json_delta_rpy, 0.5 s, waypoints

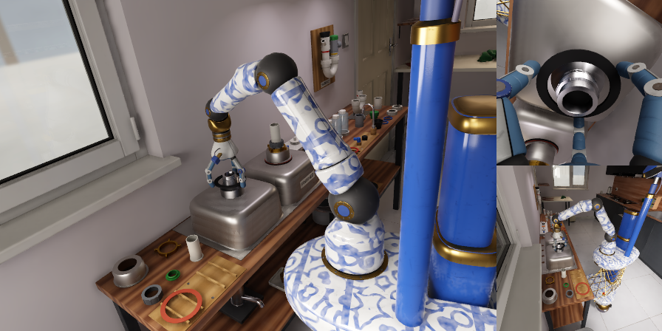R 492 -218 173, 0 1 -100, 93 -38 0, 108, tips 0 -64 147, 53 30 147, -53 30 147. Base. Camera -7 677 688, 39 -82 -42, -92 -36 -14

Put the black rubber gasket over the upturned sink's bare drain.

{"arm": {"position": {"x": 0.3, "y": -0.3, "z": -36.2}, "rotation": {"roll": -0.2, "pitch": -0.4, "yaw": 0.0}, "grip": 0.75, "thumb": {"thumb_x": 0.0, "thumb_y": 0.6, "thumb_z": 0.1}, "index": {"index_x": -1.1, "index_y": -0.3, "index_z": 0.1}, "middle": {"middle_x": 1.1, "middle_y": -0.4, "middle_z": 0.1}}, "base": {"forward": 0.2, "left": -0.2, "turn_left": 0.0}}
